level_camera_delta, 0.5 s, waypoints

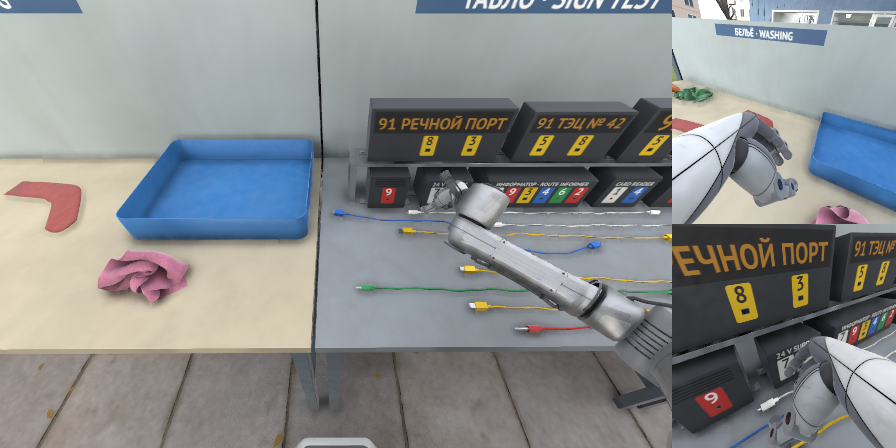R 269 524 594, -46 77 44, 70 1 71, 39, tips 13 13 129, 16 90 132, 6 47 81, -11 43 71. L -641 330 317, 49 77 41, 64 0 -76, 28, tips 15 -29 134, 25 -72 136, 6 -72 135, -11 -73 131. Base. Head 0 46. Camera 1435, 0 72 69, 100 0 0

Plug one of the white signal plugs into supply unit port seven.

R498544530501499500480t503513493i501485492m500500500r500500500 L500500499500500500501t500501500i500500500m500500500 B500500500
